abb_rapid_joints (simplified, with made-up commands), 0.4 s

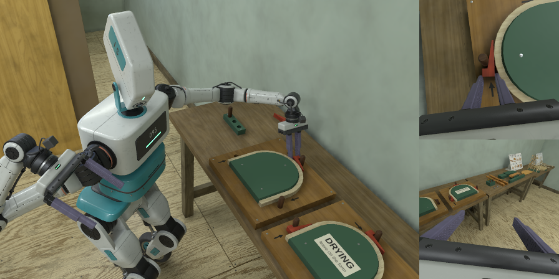R joints 113 125 -35 135 -54 89 22, 239 -386 404, 86 11 -49, 8 -99 -8, 128. L joints 68 54 -53 58 -98 84 -41, 594 456 57, 25 -22 -94, -64 -77 1, 30. Torso joints 303. Base. Camera 743 -891 1157, -31 72 -62, 91 41 3
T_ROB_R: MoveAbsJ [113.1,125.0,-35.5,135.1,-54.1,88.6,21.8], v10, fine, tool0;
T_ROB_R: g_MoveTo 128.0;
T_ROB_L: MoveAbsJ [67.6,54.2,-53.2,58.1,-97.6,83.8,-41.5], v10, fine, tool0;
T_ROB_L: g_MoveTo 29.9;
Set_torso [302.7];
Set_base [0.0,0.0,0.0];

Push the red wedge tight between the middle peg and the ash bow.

T_ROB_R: MoveAbsJ [112.8,124.8,-36.2,135.1,-54.7,88.2,21.7], v10, fine, tool0;
T_ROB_L: MoveAbsJ [67.8,51.7,-53.3,56.9,-97.8,81.2,-40.9], v50, fine, tool0;
T_ROB_L: g_MoveTo 12.0;
